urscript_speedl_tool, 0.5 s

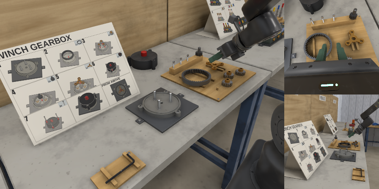R 274 366 801, -44 68 58, 80 0 61, 28. Camera 464, -3 55 84, 100 6 0

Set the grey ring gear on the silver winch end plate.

speedl(in_tool([-0.009, -0.011, 0.103, 0.00, 0.00, 0.00]), a=5)
rq_move(190)
